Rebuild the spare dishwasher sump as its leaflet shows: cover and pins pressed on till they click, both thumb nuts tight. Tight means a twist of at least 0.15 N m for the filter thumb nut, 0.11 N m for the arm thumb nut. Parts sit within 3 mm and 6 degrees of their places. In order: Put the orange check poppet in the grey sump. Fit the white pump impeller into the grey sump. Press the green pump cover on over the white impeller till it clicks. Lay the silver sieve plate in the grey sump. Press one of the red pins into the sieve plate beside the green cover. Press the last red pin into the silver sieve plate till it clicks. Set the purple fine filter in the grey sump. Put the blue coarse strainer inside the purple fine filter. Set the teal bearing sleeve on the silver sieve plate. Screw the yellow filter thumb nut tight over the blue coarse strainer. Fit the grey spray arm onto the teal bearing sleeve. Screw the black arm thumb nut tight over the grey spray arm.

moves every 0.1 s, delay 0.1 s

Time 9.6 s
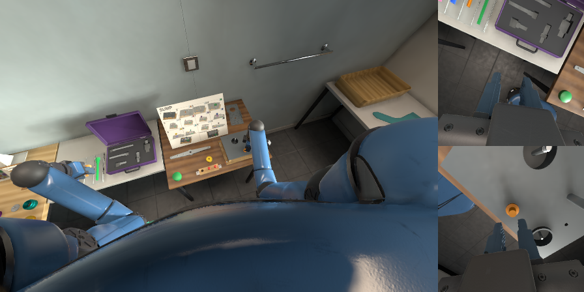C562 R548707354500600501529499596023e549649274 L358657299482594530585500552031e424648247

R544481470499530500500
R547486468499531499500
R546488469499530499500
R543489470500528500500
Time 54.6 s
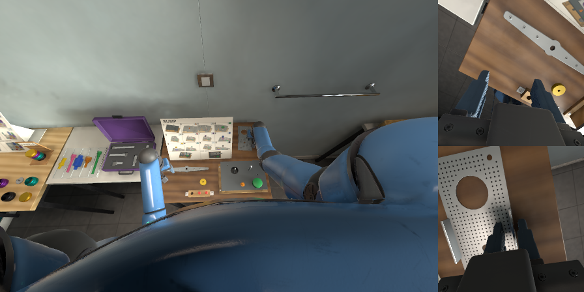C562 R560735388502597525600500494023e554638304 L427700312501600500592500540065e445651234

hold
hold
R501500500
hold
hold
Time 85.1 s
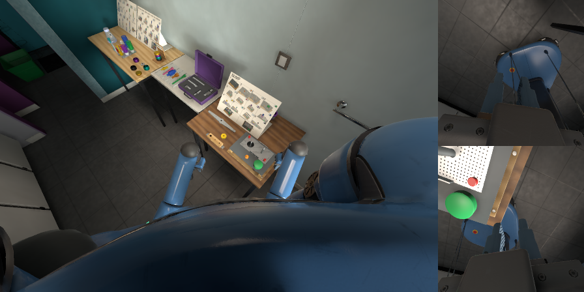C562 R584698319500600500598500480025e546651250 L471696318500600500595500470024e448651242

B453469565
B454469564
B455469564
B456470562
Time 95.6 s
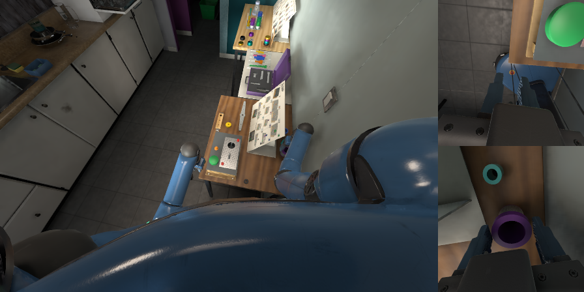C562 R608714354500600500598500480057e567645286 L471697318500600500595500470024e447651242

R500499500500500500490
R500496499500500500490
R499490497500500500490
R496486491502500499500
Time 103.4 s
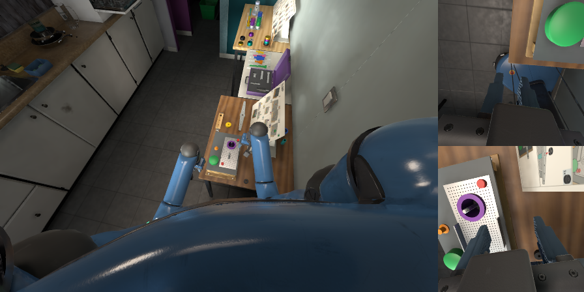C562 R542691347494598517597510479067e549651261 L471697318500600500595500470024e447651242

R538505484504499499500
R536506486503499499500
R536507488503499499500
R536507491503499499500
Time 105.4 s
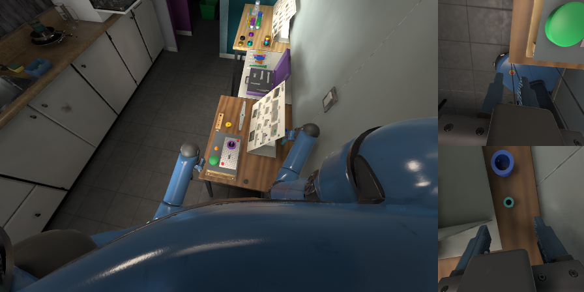C562 R609696365509594534598499479067e561648275 L471697318500600500595500470024e447651242

R508504533501499498500
R508508532501498498500
R507511530501498498500
R505513528501497500500
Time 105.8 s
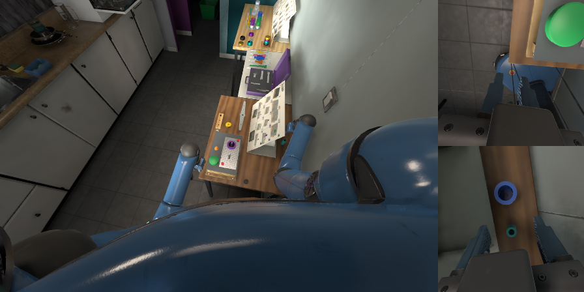C562 R613699380511593535598495480067e567644288 L471697318500600500595500470024e447651242

R504515526501495501500
R504517524501493502500
R503516521501493503500
R502512516500493503500
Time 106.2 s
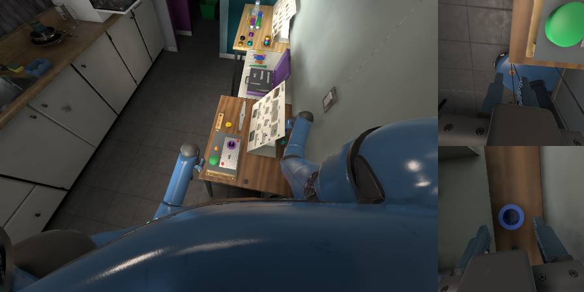C562 R614706391506593537599498489067e573638299 L471697318500600500595500470024e447651242

R501507510500495502500
R500502504
hold
hold
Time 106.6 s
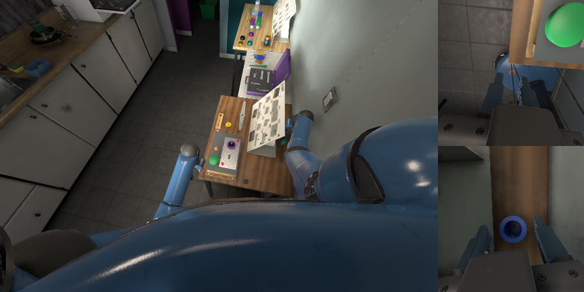C562 R615709395502593537600500494067e577632306 L471697317500600500595500470024e447651242

hold
R501508500
R501515500
R500516500
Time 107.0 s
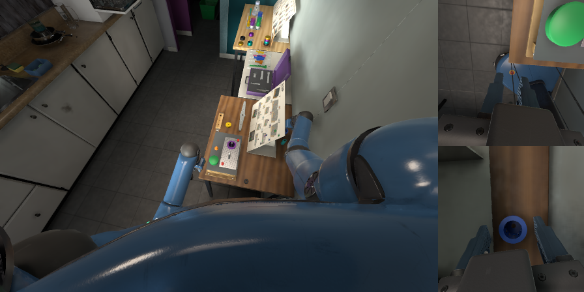C562 R615711395502593537600500494067e577632307 L471697318500600500595500470024e447651242

R500513500
R500507499
hold
hold
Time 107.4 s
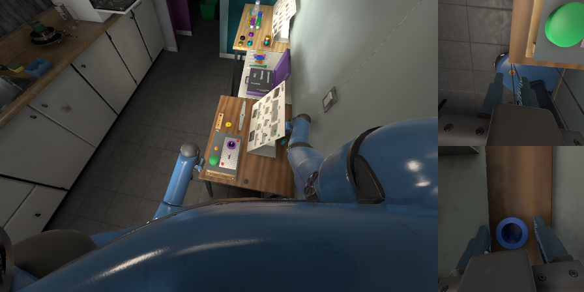C562 R615716395502593537600500494067e578629309 L471697318500600500595500470024e447651242

hold
R500500500500500500460
R500500500500500500460
R500500500500500500460
R500500500500500500460
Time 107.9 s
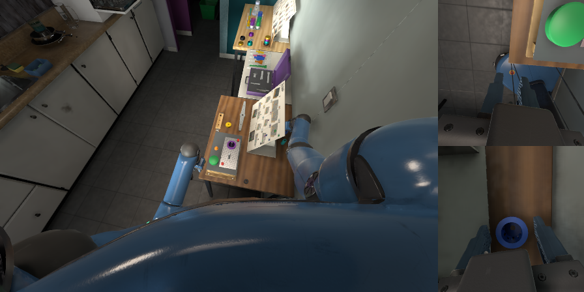C562 R615716395502593537600500494060e578630309 L471697318500600500595500470024e447651242

R500499500500500500460
R500499500500500500490
R500498500500500500490
R499491499499500500490
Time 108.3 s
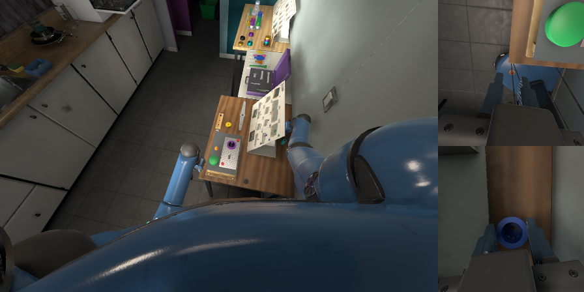C562 R615716395502593537600500494046e578629309 L471697318500600500595500470024e447651242

R499481498497502499500
R498475495495505498500
R497472490494507498500
R497473483494508498500
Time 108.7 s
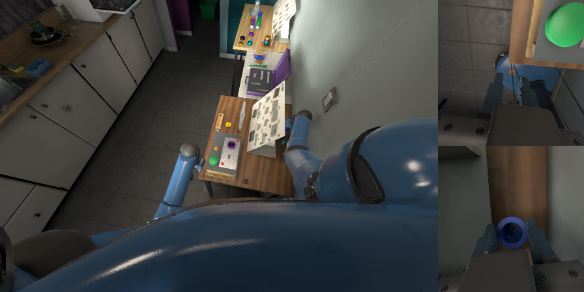C562 R614709394505594533600498490046e576632306 L471697318500600500595500470024e447651242

R497476476496508497500
R497482471498507498500
R496489467500504500500
R494494465501501501500
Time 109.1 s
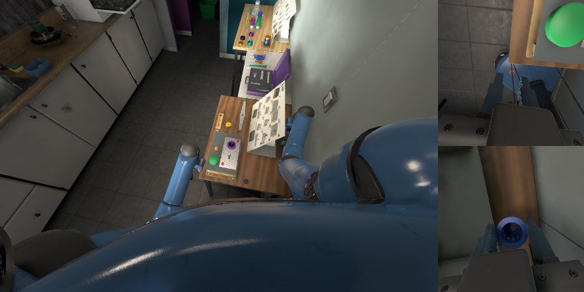C562 R613698384511596526598494479046e570639297 L471697318500600500595500470024e447651242

R492498465502500502500
R491501466502499503500
R490504466502497503500
R489505467503497503500
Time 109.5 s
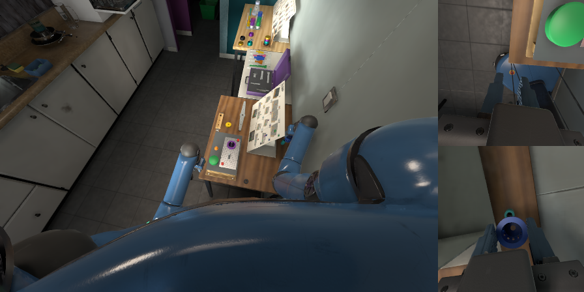C562 R610697369509595529598497478046e564646283 L471697318500600500595500470024e447651242

R488506466503497503500
R487507466502496503500
R484506467502496503500
R481505469502496503500
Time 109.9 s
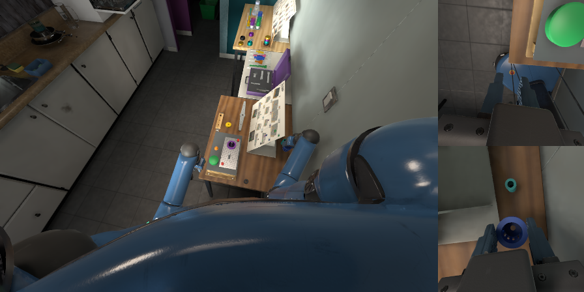C562 R604699353503594533599502484046e557650268 L471697318500600500595500470024e447651242

R479503472501497503500
R474500477500497503500
R470497482499497502500
R467494489497499502500
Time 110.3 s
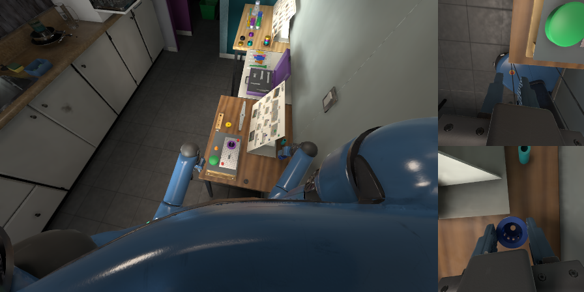C562 R595701341497594535599507489046e549651256 L471697318500600500595500470024e447651242

R465491495497500501500
R465490500497501500500
R465490502498502500500
R465490503499502500500
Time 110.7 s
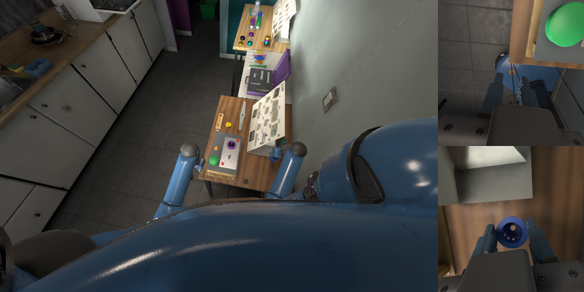C562 R579697338496595531599507489046e546650249 L471697318500600500595500470024e447651242

R466490504500502500500
R467490506500503500500
R467490508500503499500
R467490511501503499500
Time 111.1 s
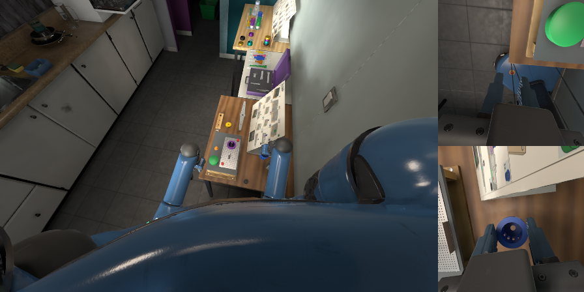C562 R564693340499595530599506485046e547650246 L471697318500600500595500470024e447651242

R467490513502502499500
R465490515502502499500
R462490518502503498500
R456491524502503498500
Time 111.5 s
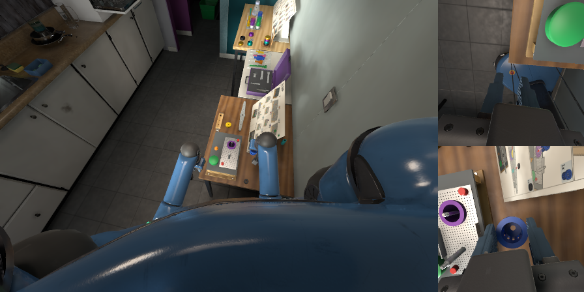C562 R549688346502595532598504481046e550651249 L471697318500600500595500470024e447651242

R452492527502503498500
R453496527502503498500
R458501524502502498500
R472504516
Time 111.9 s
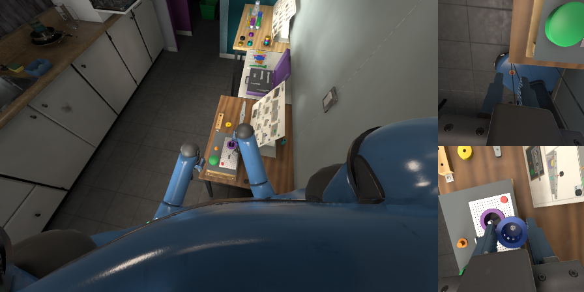C562 R529685357508593535597501476046e548651263 L471697318500600500595500470024e447651242

R487505508
R496503503
hold
hold
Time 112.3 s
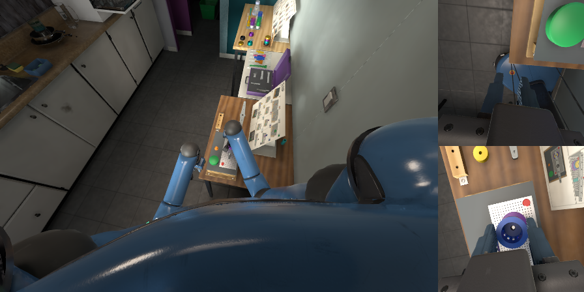C562 R521687362509593536597500475046e545650269 L471697318500600500595500470024e447651242

hold
hold
hold
R500501499
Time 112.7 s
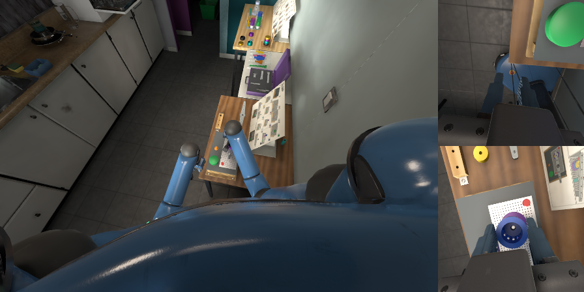C562 R521687362509593536597500475046e545650269 L471697318500600500595500470024e447651242

R500504499
R500505499
R500505500
R500505500
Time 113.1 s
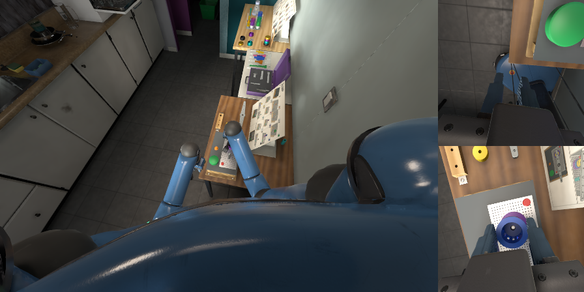C562 R521688362509593536597500475046e545650268 L471697318500600500595500470024e447651242

R500505500
R500504500
hold
hold
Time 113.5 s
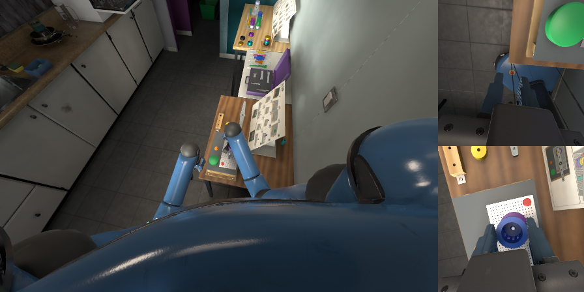C562 R521691362509593536597500475046e546650268 L471697318500600500595500470024e447651242

hold
R500509500
R500519500
R500523500
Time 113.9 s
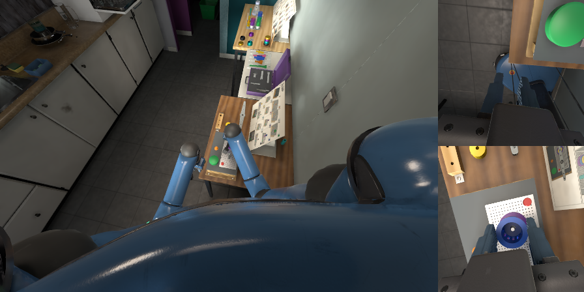C562 R521694362509593536597500475046e546650268 L471697318500600500595500470024e447651242

R500522500
R500516500
R500510499
hold
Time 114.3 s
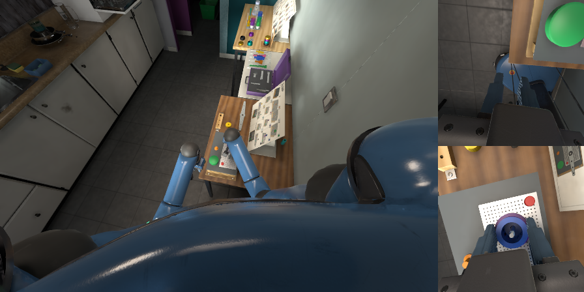C562 R521702362509593536597500475046e546650267 L471697318500600500595500470024e447651242

hold
R500501500500501500500
hold
hold
